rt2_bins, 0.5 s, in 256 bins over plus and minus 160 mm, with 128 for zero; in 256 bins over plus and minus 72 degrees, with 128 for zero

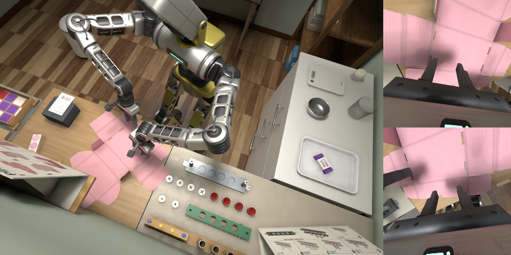R 394 -41 86, 22 23 -95, -1 -97 -24, 46. L 465 81 75, 20 -20 -96, -5 -98 19, 46. Base. Camera 594 442 1057, -35 -23 -91, -65 76 6

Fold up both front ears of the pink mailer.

0 123 88 132 106 105 126 149 166 150 89 144 114 130 148 128 128 128
